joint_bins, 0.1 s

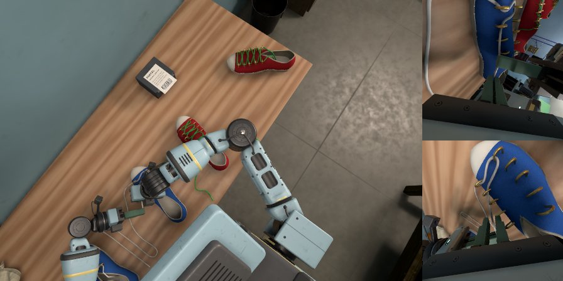R joints 124 31 -88 103 90 -64 115, 537 -22 84, 17 44 -88, -64 -63 -44, 13. L joints 113 23 -83 69 142 -84 13, 509 15 87, -57 -68 -47, -15 -48 87, 2. Torso joints 315. Base. Camera 350 -181 1175, 10 -16 -98, -80 -60 1

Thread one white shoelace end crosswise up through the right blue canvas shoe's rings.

128 128 128 128 128 128 128 1 128 128 128 128 128 128 128 0 128 128 128 128
